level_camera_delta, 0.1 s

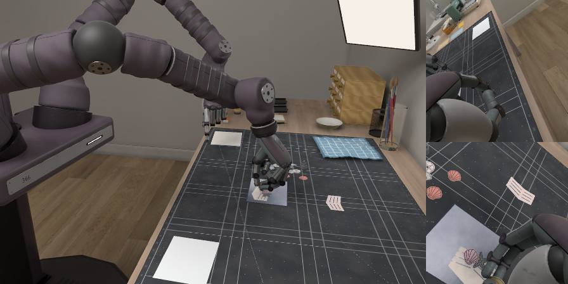R 134 463 872, -34 94 8, 92 35 -18, 0, tips 15 36 139, 24 49 140, 6 50 140, -9 34 64, -22 33 57. L -5 434 1189, 0 100 0, -2 0 100, 0, tips 32 -82 98, 22 -121 137, 5 -32 67, -9 -30 61, -22 -31 56. Camera 509, 1 37 93, 100 -2 0

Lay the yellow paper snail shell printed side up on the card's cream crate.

R509512500t500502499i500500500m500500500r500500500l500500501 L500500500t500500499m500500500l500500500
